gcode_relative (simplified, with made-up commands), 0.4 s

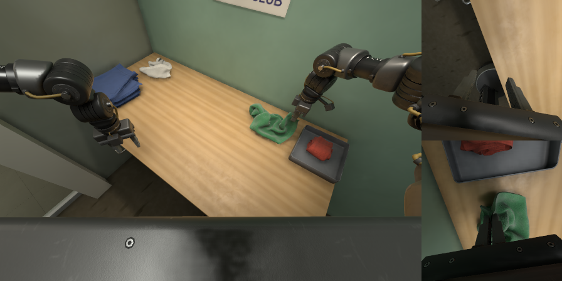R 606 -401 959, 0 0 -100, -85 52 0, 4. L 421 318 1008, 0 -1 -100, 35 -94 1, 59. Base. Head 0 57. Camera 120 0 1518, 54 0 -84, 0 -100 0

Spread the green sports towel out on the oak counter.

T1 G91 G1 X7.4 Y23.8 Z40.8 A1.7 B-0.7 C1.8 S1.3
